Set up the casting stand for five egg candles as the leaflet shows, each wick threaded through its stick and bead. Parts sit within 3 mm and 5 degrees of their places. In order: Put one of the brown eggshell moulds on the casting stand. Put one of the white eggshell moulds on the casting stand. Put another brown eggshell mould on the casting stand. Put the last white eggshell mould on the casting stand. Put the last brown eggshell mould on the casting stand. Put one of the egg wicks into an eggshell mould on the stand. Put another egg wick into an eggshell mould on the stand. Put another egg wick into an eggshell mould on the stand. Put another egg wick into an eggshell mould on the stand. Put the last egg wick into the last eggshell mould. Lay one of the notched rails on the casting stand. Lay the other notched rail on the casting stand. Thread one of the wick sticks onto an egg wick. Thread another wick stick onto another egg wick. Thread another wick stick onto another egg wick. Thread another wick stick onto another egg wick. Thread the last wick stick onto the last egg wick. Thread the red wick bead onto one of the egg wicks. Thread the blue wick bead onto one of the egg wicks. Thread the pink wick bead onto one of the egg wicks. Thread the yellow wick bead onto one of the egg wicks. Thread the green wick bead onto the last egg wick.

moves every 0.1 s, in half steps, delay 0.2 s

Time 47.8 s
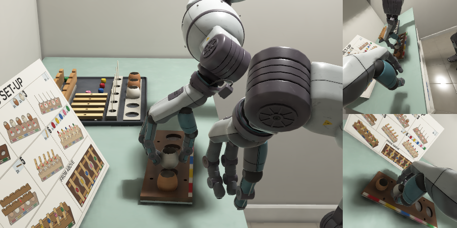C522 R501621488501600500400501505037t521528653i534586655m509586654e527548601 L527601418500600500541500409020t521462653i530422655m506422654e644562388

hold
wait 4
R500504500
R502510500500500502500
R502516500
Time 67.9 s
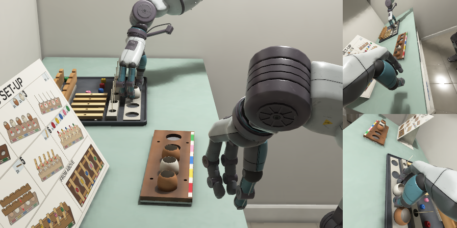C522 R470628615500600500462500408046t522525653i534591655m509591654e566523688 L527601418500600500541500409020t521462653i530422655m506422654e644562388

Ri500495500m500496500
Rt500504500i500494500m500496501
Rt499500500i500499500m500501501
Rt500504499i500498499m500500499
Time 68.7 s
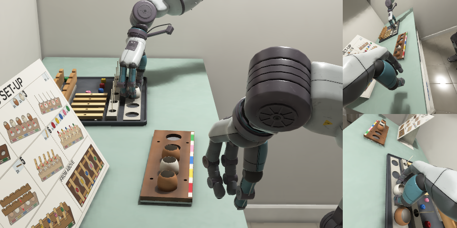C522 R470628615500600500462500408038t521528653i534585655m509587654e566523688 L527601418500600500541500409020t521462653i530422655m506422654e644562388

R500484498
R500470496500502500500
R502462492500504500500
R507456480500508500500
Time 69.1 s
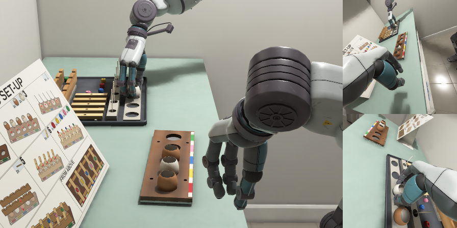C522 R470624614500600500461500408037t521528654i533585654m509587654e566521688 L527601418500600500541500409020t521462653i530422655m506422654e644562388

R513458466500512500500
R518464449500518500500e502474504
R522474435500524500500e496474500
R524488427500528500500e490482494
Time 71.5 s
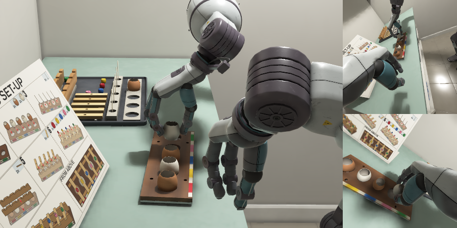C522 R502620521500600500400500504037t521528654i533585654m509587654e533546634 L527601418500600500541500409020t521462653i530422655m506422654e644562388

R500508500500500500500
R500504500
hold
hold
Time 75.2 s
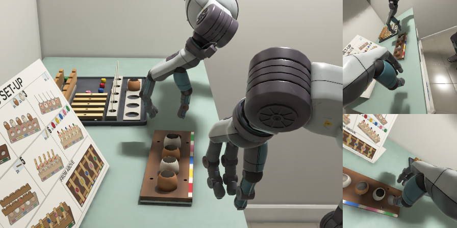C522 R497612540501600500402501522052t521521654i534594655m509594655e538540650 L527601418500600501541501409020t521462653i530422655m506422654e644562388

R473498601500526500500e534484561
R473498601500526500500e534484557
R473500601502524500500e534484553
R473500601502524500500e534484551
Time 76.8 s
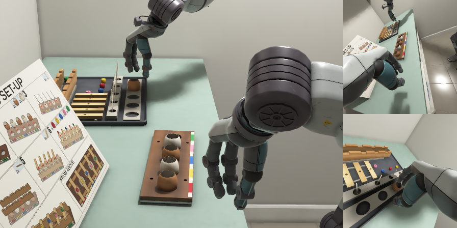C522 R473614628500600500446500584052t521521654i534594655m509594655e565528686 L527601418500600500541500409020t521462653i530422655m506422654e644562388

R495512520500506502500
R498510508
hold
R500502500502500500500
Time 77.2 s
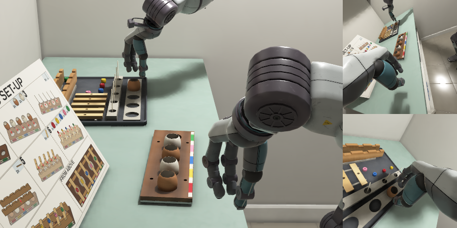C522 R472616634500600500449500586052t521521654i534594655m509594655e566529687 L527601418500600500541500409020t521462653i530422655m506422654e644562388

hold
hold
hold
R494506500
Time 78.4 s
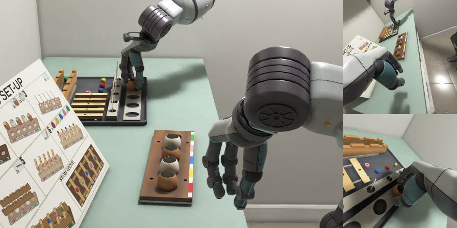C522 R469627633500600500449500586052t521521654i534594655m509594655e563533683 L527601418500600500541500409020t521462653i530422655m506422654e644562388

R500504500t500507500i500495500m500495500
Rt500506500i500495500m500495500
Rt500505500i500495500m500495500
Rt500500499i500495500m500499500
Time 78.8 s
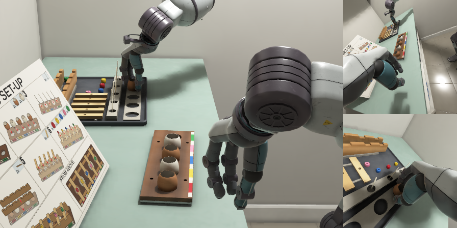C522 R469628633500600500450500586040t521528654i534589655m509589655e563533683 L527601418500600500541500409020t521462653i530422655m506422654e644562388

Rt500502499i500499499m500499499
Rt501505499m500498499
hold
Ri500499500
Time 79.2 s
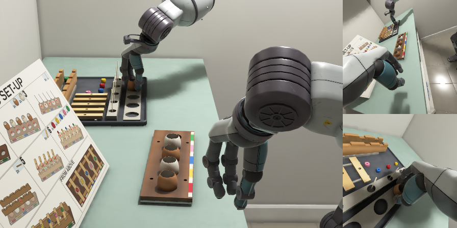C522 R469628633500600500449500586038t521528653i534587654m509588654e563533683 L527601418500600500541500409020t521462653i530422655m506422654e644562388

Rt500504499
R500498500
R500492500
R500484500
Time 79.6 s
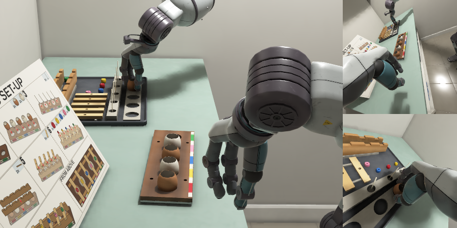C522 R469628633500600500449500586038t522529653i534587654m509588655e563533683 L527601418500600500541500409020t521462653i530422655m506422654e644562388

R502472496
R504462492500498500500
R507456478500492500500
R513458464500488498500
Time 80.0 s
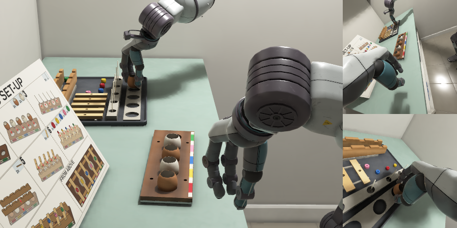C522 R470622632499600500449499586038t522529653i534587654m509588655e564531684 L527601418500600500541500409020t521462653i530422655m506422654e644562388

R520466449500486498500
R522476433500482500500e490494494
R527488417500476500500e484498488
R531498407500472498500e482506483
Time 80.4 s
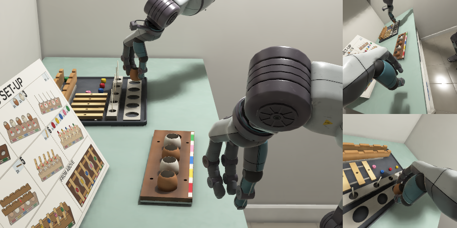C522 R474614621500600500440499580038t522529653i534587654m509588655e563530684 L527601418500600500541500409020t521462653i530422655m506422654e644562388

R535504401498472498500e479514477
R535508401498472498500e477514475
R535508401500470498500e475516471
R533504401500470500500e475516467
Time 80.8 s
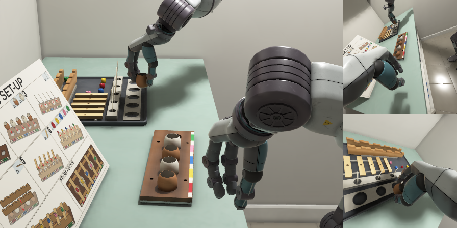C522 R481615600500600500424500565038t522529653i534587654m509588655e558532679 L527601418500600500541500409020t521462653i530422655m506422654e644562388

R535506401498472500500e473516465
R535508401498472498500e471518463
R535508401500470498500e469520459
R533506401498470500500e469516457
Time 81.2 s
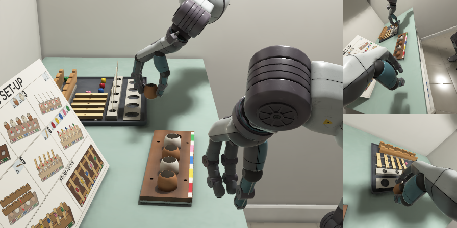C522 R490616576501600501410501544038t522529653i534587654m509588655e552536671 L527601418500600500541500409020t521462653i530422655m506422654e644562388

R535506401498472500500e469516455
R535506403498472500500e469518451
R533506407500472500500e472518449
R531508411500474498500e474516449
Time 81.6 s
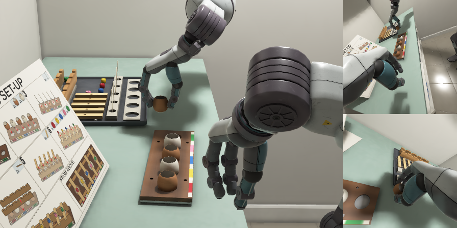C522 R496617557501600500404501526038t522529653i534587654m509588655e545540661 L527601418500600500541500409020t521462653i530422655m506422654e644562388

R526508425498478498500e479514455
R522510441498482500500e485514466
R517512459498488500500e489512476
R511512472498492500500
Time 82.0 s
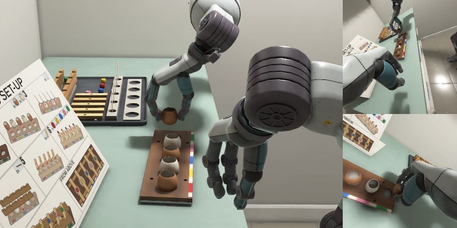C522 R502619540501600501400501510038t522529653i534587654m509588655e540543651 L527601418500600500541500409020t521462653i530422655m506422654e644562388

R504510486
R500508496500498500500
R498506500
R500504500
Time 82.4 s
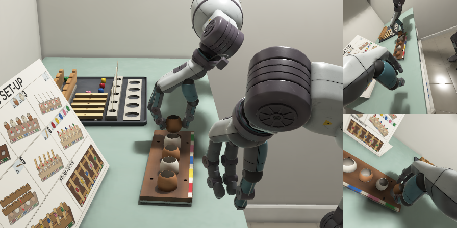C522 R503622536501600501400501505038t522529653i534587654m509588655e539545648 L527601418500600500541500409020t521462653i530422655m506422654e644562388

hold
hold
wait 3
R500504498
R502508498
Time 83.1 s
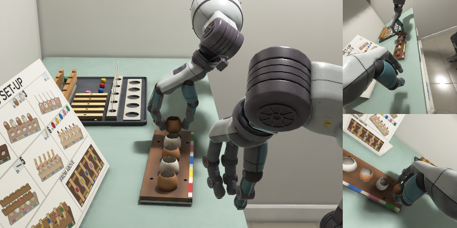C522 R503622536501600500400501505038t522529653i534587654m509588655e539545648 L527601418500600500541500409020t521462653i530422655m506422654e644562388

R502516500
R502520500
R500520500
R500516498
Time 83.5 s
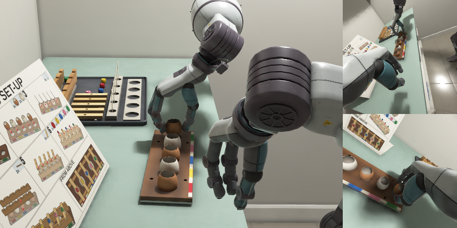C522 R504625536501600501400501505038t522529653i534587654m509588655e539546648 L527601418500600500541500409020t521462653i530422655m506422654e644562388

R500512500
R500506500
hold
hold
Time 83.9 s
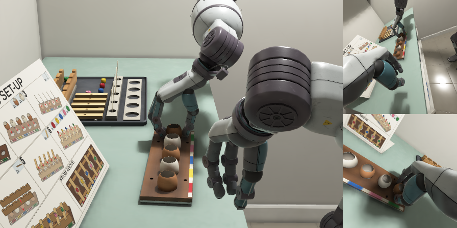C522 R504628536501600500400501505038t522529653i534587654m509588654e540548648 L527601418500600500541500409020t521462653i530422655m506422654e644562388

Rt499503500
Rt500501500i500499500m500499500
Rt500499500i500501500m500501500
hold
Rt500499500i500502500m500501500
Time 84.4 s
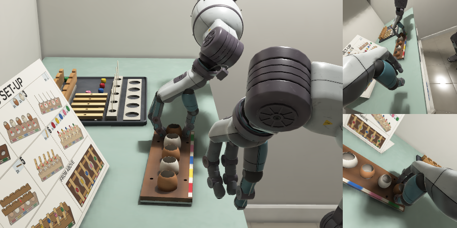C522 R504628536501600500400501505038t521529653i534587654m509588655e540548647 L527601418500600500541500409020t521462653i530422655m506422654e644562388

Rt500499500i500502500m500501500
Rt500497500i500503500m500503500
R500498500t500495500i500505500m500505500
R500488500t500495500
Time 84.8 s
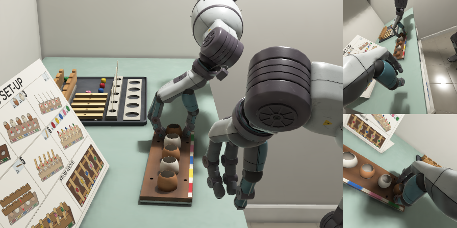C522 R504628536501600500400501505043t521527653i534590654m509590655e540548648 L527601418500600500541500409020t521462653i530422655m506422654e644562388

R500472500e496482504
R500450500e494472506
R500436500e494470508
R500446500e494476506
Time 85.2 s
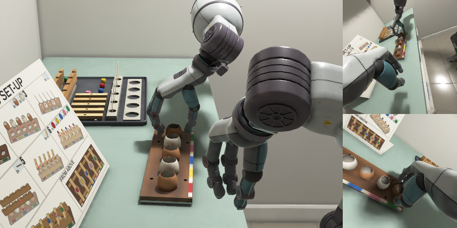C522 R504621536501600500400501505051t521522653i534594654m509594655e539545648 L527601418500600500541500409020t521462653i530422655m506422654e644562388

R500462500e496482504
R500482500
hold
hold
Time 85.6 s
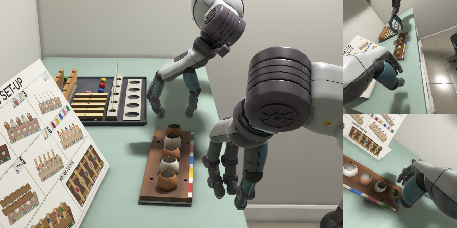C522 R504613536501600500400501505051t521522653i534594654m509594655e538541649 L527601418500600500541500409020t521462653i530422655m506422654e644562388

hold
hold
Rt500496501i498505502m499495498
Rt500485502i495515502m498479485
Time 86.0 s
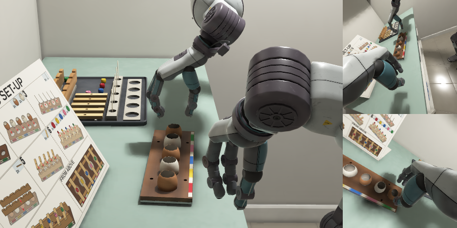C522 R504613536501600500400501505052t521522653i534594654m509594655e538541649 L527601418500600500541500409020t521462653i530422655m506422654e644562388

Rt501477501i494524501m498463462
Rt501471498i491527497m500469450
Rm501484461
Rt500488497i495510497m501497478
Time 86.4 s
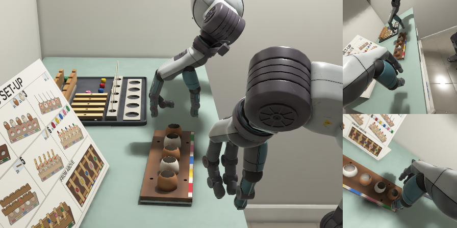C522 R504613536501600500400501505070t522499655i527620656m507558616e538541649 L527601418500600500541500409020t521462653i530422655m506422654e644562388

Rm501499490
hold
R500498500t499506501i499498500m500500498
R500492500t499510502i499495502
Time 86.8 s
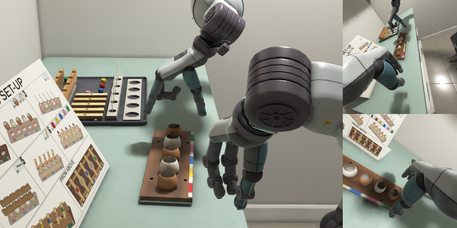C522 R504613536501600500400501505084t522487652i522630653m509554593e538541649 L527601418500600500541500409020t521462653i530422655m506422654e644562388

R498484502t500512501i500493501
R492478508t500512500i500491501
R484474516t500511500i500490501
R471474529500500502500t500510500i500490500
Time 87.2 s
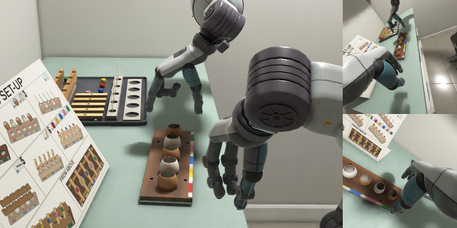C522 R503610537501600500400501505067t522500653i522621654m508554593e538539650 L527601418500600500541500409020t521462653i530422655m506422654e644562388

R459476541500498502500t500510500i500490500e513474538
R444482556498498502500t500511500i500490500e521472549
R432490566498498504500t500511500i500490500e526476553
R426500574500498504500t500510500i500489500e530480551
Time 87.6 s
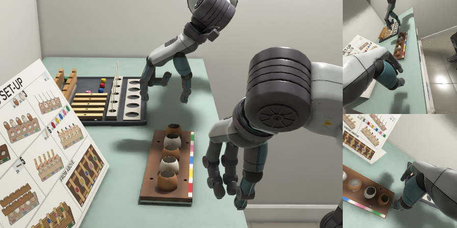C522 R494605545500600500400500504047t521513653i522608655m508554593e541534658 L527601418500600501541500409020t521462653i530422655m506422654e644562388

R422504576500498504500t500509500i500489500e531482547
R420506578500498506500t500508500i500489500e531486543
R422508578500496506500t500508500i501489500e527488539
R426508572t500509500i501489500e523490533
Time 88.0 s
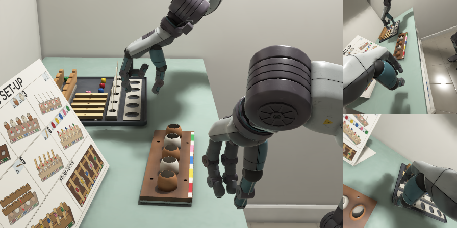C522 R475606564496600500400496502027t521526653i522592655m508554593e547530668 L527601418500600500541500409020t521462653i530422655m506422654e644562388

R432506566498498504500t500509500i501489500e519492525
R444504554t500510500i501489500e515494520
R459504543500500504500t500501500i500498500e510496514
R473504527500500504500t500503499i500496499m500500497
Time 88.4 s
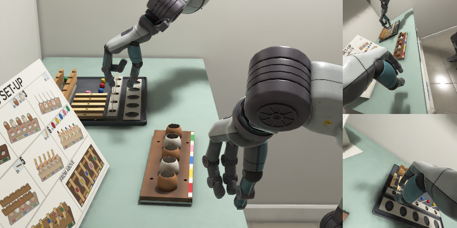C522 R461607577495600500400495501009t521537653i523579655m508554593e551528673 L527601418500600500541500409020t521462653i530422655m506422654e644562388

R482498515t500501500i500498500m501500500
Rt500504500i500496500m500500501
R500502502t500499500i500501500
Rt500503499i500497499m500500499
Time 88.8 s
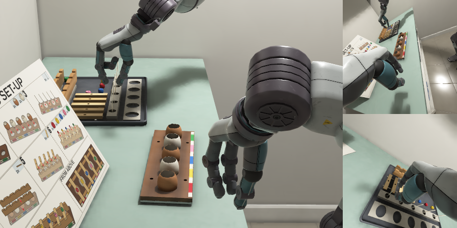C522 R458607580493600499400493501007t521538653i524577655m509554592e552528674 L527601418500600500541500409020t521462653i530422655m506422654e644562388

Rt500501500i500499500m500499500
Rt500501500i500499500m500499500
Rt500502500i500499500m500500498
Rt500503500m500500496
hold
Ri500499500m500500496
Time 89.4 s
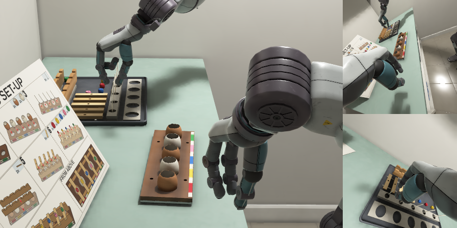C522 R458607580493600499400493501003t522541653i524574654m509554590e552528674 L527601418500600500541500409020t521462653i530422655m506422654e644562388

Rt500499501i500501501m500500503
Rm500500503
Rt500499500
Rm500501502
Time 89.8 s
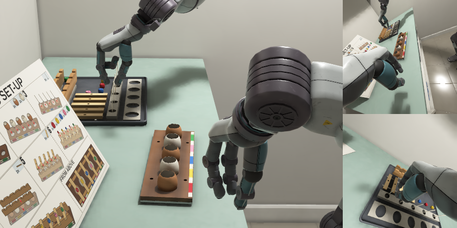C522 R458607580493600499400493501003t522541654i524575655m509554591e552528674 L527601418500600500541500409020t521462653i530422655m506422654e644562388

hold
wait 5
R498506494500498500500
R496514488
R496524484500498500500
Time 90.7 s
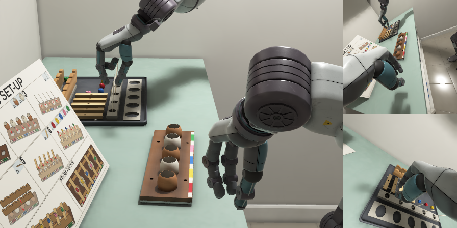C522 R458607580493600499400493500003t522541653i524575655m509555593e552528674 L527601418500600500541500409020t521462653i530422655m506422654e644562388

R496530486
R498532492
R500528498
R500520500
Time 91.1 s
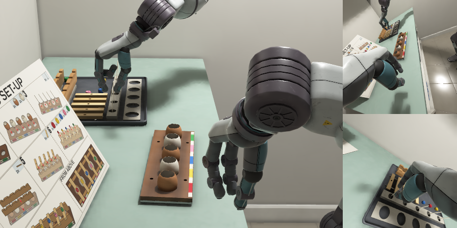C522 R457613577493600499400493499003t522541653i524575655m509555593e550531671 L527601418500600500541500409020t521462653i530422655m506422654e644562388

R500510500t500502500i500497500
R500506500t500505500i501494500
Ri501494500
Rt500505500i501494500
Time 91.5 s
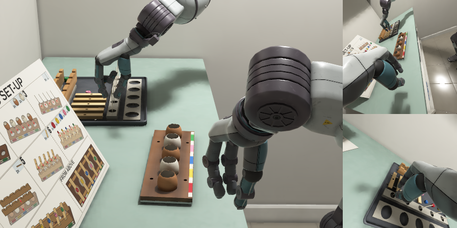C522 R457616577493600499400493499000t522543653i524573655m509555593e550533671 L527601418500600500541500409020t521462653i530422655m506422654e644562388

Rt500504500i501494500
Rt499504500i500496500
Rt500501499
Rt500500499i500498499m500500499
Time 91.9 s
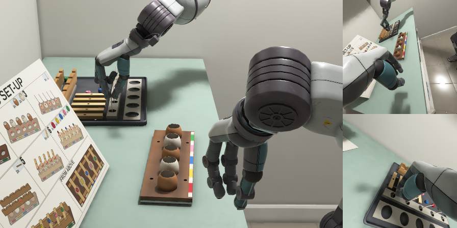C522 R457617577493600499400493499000t521547654i525567656m509555593e550533671 L527601418500600500541500409020t521462653i530422655m506422654e644562388

hold
Rm500499498
hold
R500498500
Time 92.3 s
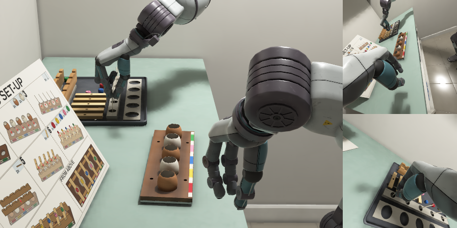C522 R457617577493600499400493499000t521544653i525563655m509555592e550533671 L527601418500600500541500409020t521462653i530422655m506422654e644562388

R500488500
R500472500e500482504
R500448500
R500432500
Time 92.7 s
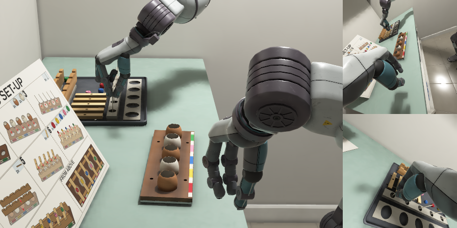C522 R457612577493600499400493499000t521544654i525563655m509554591e550531671 L527601418500600500541500409020t521462653i530422655m506422654e644562388

R502444500
R500460500
R500482500
R498496500
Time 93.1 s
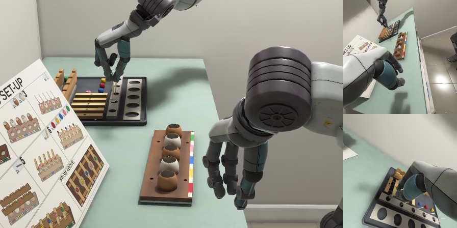C522 R457602577493600499400493499000t521544654i525563655m509554591e551527673 L527601418500600500541500409020t521462653i530422655m506422654e644562388

hold
hold
R502494498
R504490494
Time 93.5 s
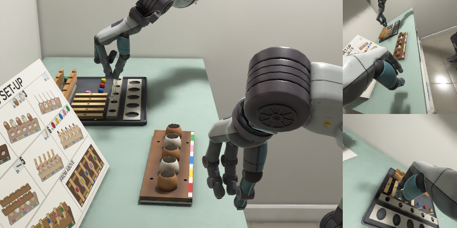C522 R457601577493600499400493499000t521544654i525563655m509554591e551527673 L527601418500600500541500409020t521462653i530422655m506422654e644562388

R507486482
R511486468e486494486
R519486451e479494475
R526488437
